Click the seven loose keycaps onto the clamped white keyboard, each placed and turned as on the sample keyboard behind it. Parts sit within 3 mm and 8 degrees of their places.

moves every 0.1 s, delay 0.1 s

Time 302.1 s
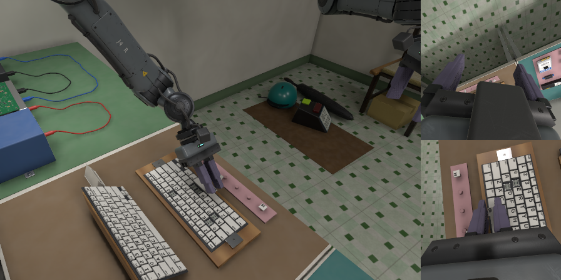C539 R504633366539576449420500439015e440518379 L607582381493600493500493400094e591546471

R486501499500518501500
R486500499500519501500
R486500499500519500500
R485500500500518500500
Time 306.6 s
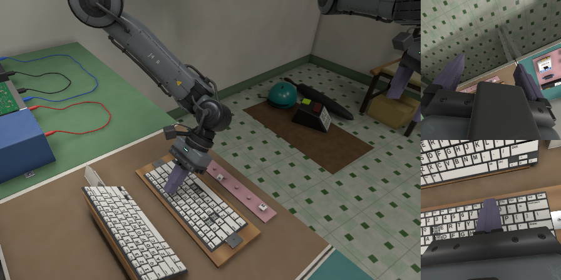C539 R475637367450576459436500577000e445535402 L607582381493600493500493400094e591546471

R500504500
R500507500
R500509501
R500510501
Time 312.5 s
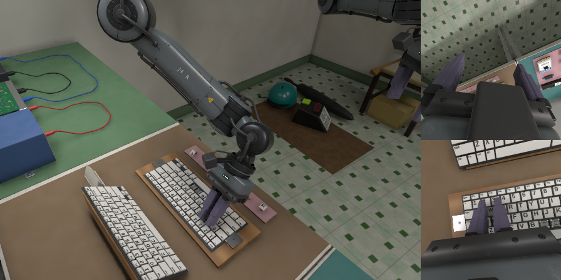C539 R499637347453579461436500577015e460541396 L607582381493600493500493400094e591546471

R500502500500500500506
hold
hold
hold
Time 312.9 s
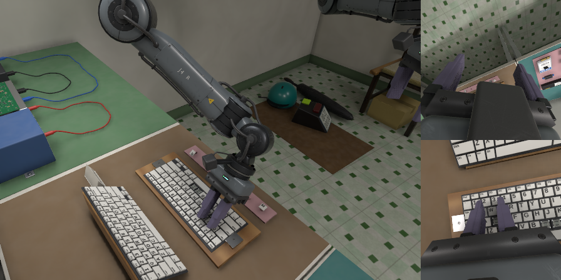C539 R499638347453579461436500577025e460541396 L607582381493600493500493400094e591546471

hold
hold
hold
R500498500
R500495500500500500479
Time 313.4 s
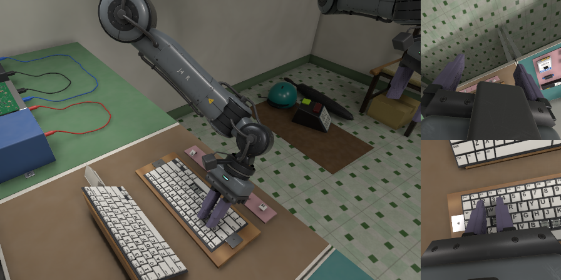C539 R499638347453579461436500577021e460541396 L607582381493600493500493400094e591546471

hold
hold
hold
hold
R500503499
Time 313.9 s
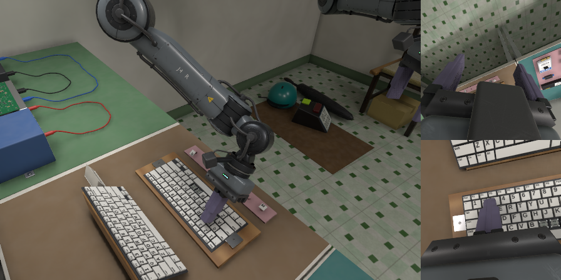C539 R499637347453579461436500577000e460540396 L607582381493600493500493400094e591546471

R500507499
R500509500
R500510501
R500510501
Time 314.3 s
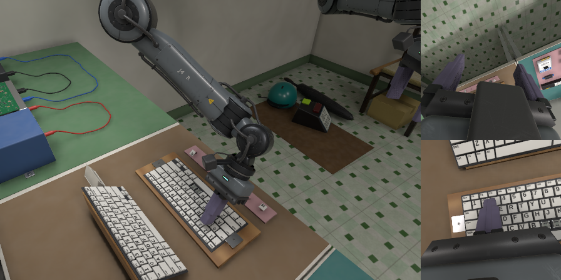C539 R499638347452579461437500577000e461541396 L607582381493600493500493400094e591546471

hold
hold
R500502501500499500500
R502494501500498500525
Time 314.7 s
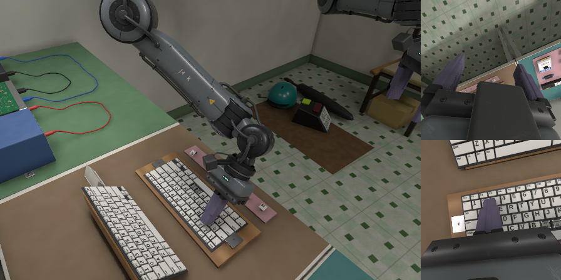C539 R499638347452578461437500578000e461541396 L606583381493600493500493400094e591546471

R511488504499499500500
R520486507499499501500
R535492512499499501500
R546497517499499501500
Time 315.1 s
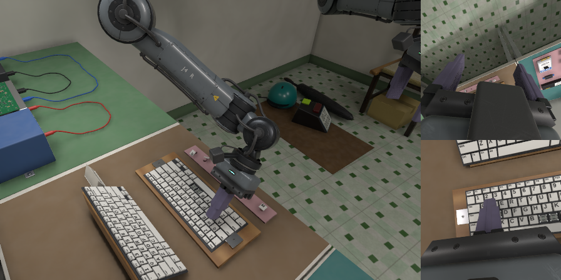C539 R503634348452578459435500576000e462540392 L607582381493600493500493400094e591546471

R551499519499499502500
R549500518499500502500
R538500514499500501500
R526500510499499501500
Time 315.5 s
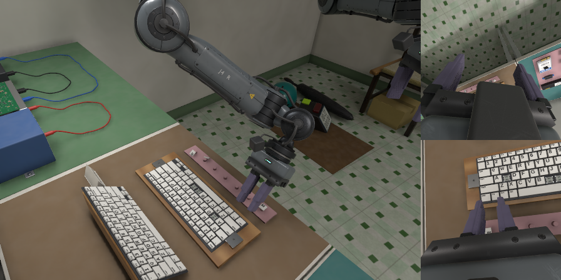C539 R524634355451576457434500575025e479543389 L607582381493600493500493400094e591546471

R513500505
hold
hold
hold
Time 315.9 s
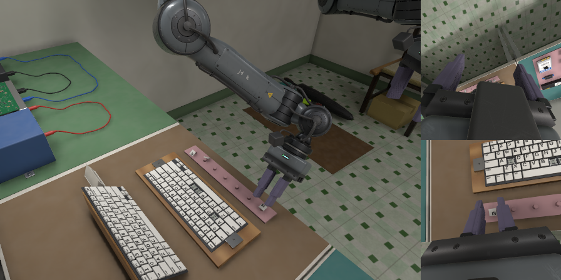C539 R532633358450575456434500575025e486544389 L607582381493600493500493400094e591546471

hold
hold
R500507500
R501512499
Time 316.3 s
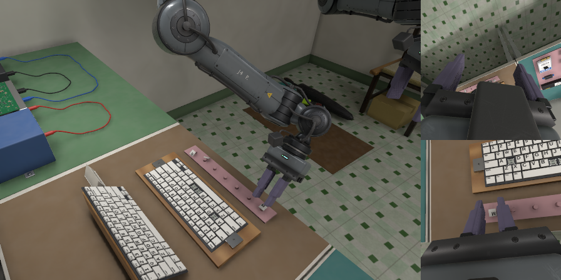C539 R531634358450575456434500575025e485544389 L607582381493600493500493400094e591546471

R501512500e509505510
R501509500
R500505500
R500502499
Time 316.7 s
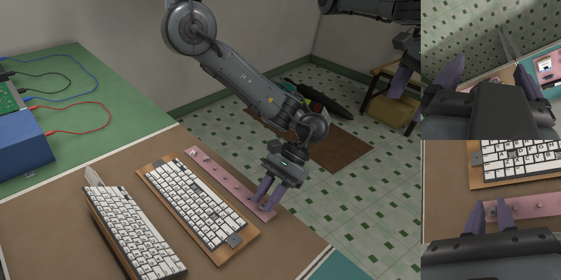C539 R532638358450575456434500575025e489546393 L607582381493600493500493400094e591546471

hold
hold
R500500500500500500488
R500500500
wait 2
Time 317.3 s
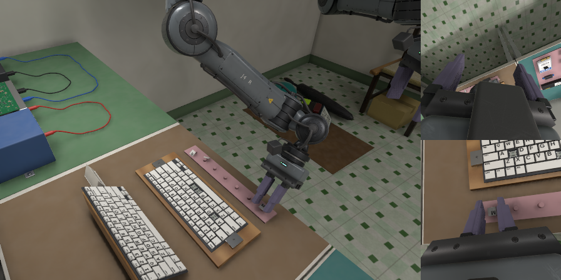C539 R532639358450575456434500575025e489546393 L607582381493600493500493400094e591546471

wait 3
R500500500500500500496
hold
hold
R500492499500496500500
R500484499500492500500
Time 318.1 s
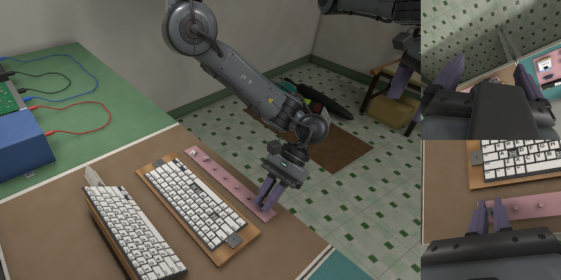C539 R532639358450575456434500575015e489546393 L607582381493600493500493400094e591546471

R499486499500487500500
R500494500500483500500
R499498501500482500500
R498499500500482500500
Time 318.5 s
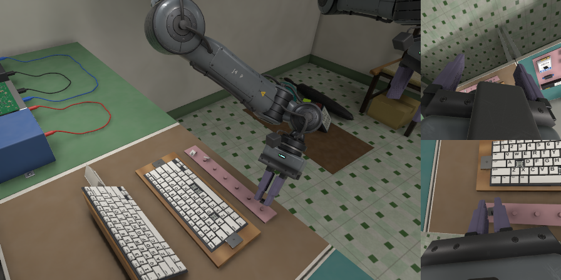C539 R532634358460575447421500561015e482542386 L607582381493600493500493400094e591546471

R497500500500482500500
R496501502500481500500
R495500502501481500500
R493500502501482500500
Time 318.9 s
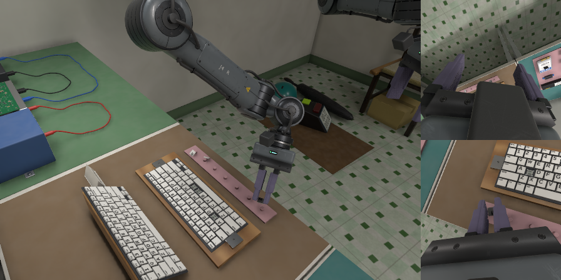C539 R531634358476575438407500536015e476538379 L607582381493600493500493400094e591546471

R492500502500482500500
R492500503500482500500
R492500503500482500500e494488487
R491500504500482500500
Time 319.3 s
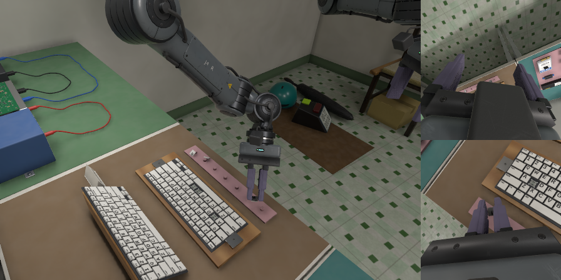C539 R528634359492575434401500513015e472532372 L607582381493600493500493400094e591546471

R490500505500482500500
R490500504500482500500
R490500503500482500500
R490500504500482500500e491492495
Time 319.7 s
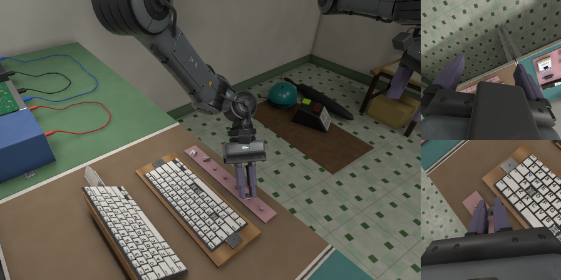C539 R523634361512575435402500482015e470526367 L607582381493600493500493400094e591546471

R490501505500482500500e483494501
R490501506500481499500e478494503
R490500505500481499500e479492502
R490499504500482500500e480491501
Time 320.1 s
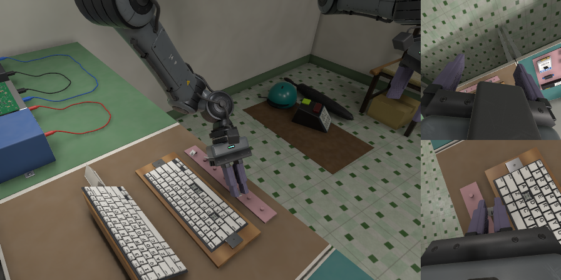C539 R519634363530575441411500455015e464523366 L607582381493600493500493400094e591546471

R490500504500482500500e484490499
R490500505500482500500e485489499
R490500505500482500500e484489500
R489500505500482500500e486489499
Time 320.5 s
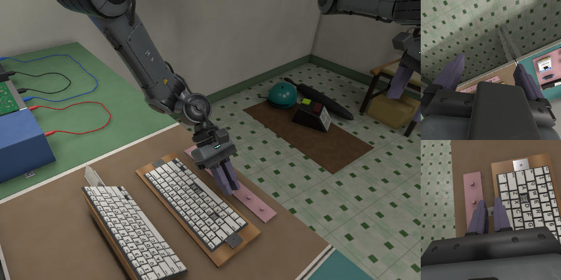C539 R514634365545575451427500432015e456519366 L607582381493600493500493400094e591546471

R489500506500481500500e486489499
R490500505500481500500e488489499
R490500506501482500500
R490500505501482500500
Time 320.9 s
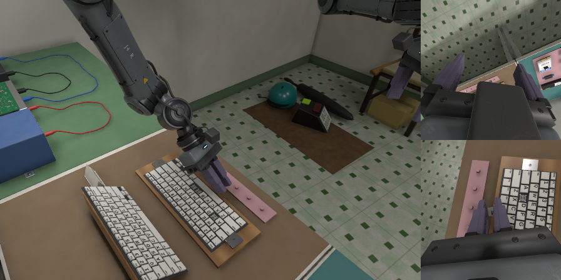C539 R510634368557575466449499414015e450514366 L607582381493600493500493400094e591546471

R489500505500482500500e492491498
R488500505500482500500e491491499
R488500506500482500500e494492498
R489500506500481500500e494492499
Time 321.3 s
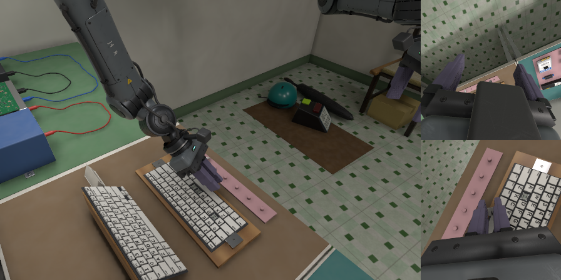C539 R506634370563575480471500404015e447510365 L607582381493600493500493400094e591546471

R489500506500481500500e495493498
R488500505500482500500
R490500505501482500500
R490500505501482500500
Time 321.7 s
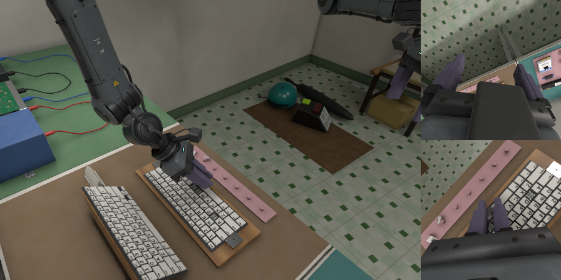C539 R500634373566575499499499400015e445507364 L607582381493600493500493400094e591546471

R491500504500482500500e500495497
R491500505500482500500
R492500504500481500500
R495501503500481500500
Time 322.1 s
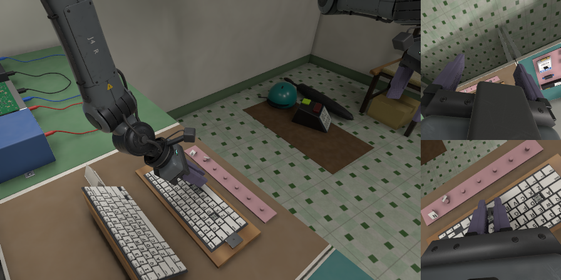C539 R496633375563575520529500404015e446504362 L607582381493600493500493400094e591546471

R495502503500482501500
R495504503500483501500
R497505502500485500500
R498506502500488500500
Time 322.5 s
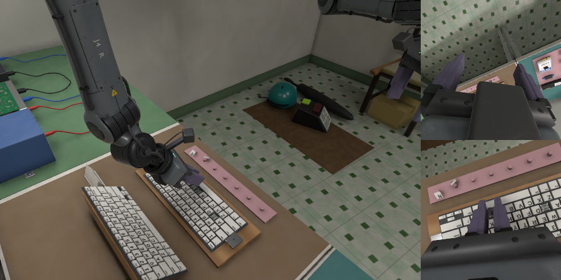C539 R493634377555575536555500416015e451504358 L607582381493600493500493400094e591546471

R499507501500493500500
R500506501
hold
R500501500
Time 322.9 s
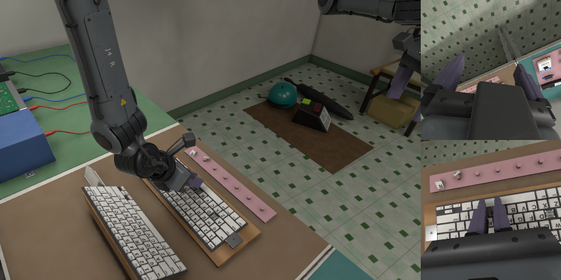C539 R493637377551575542564500423015e455506357 L607582381493600493500493400094e591546471

hold
hold
R500502500
R499503500500500500510
R500502500500500500506
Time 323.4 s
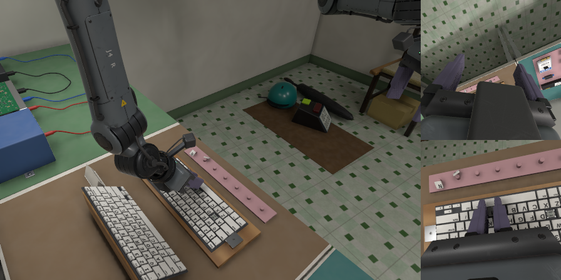C539 R493637377551575542564500423015e455507357 L607582381493600493500493400094e591546471

hold
hold
hold
hold
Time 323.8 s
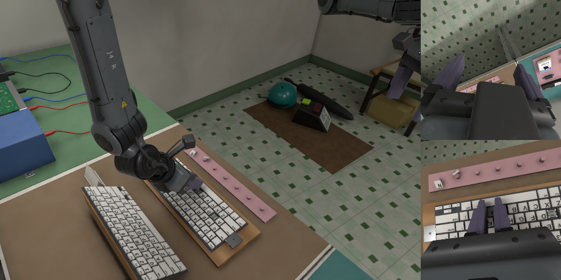C539 R493638377551575542564500423023e455507358 L607582381493600493500493400094e591546471

hold
hold
R500498500
R500495500500500500479
hold
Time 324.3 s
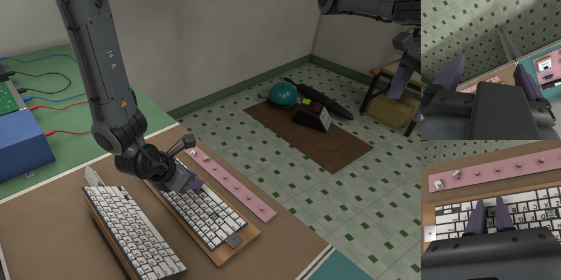C539 R493637377551575542564500423014e455507357 L607582381493600493500493400094e591546471

hold
hold
hold
R500503500
R500507501
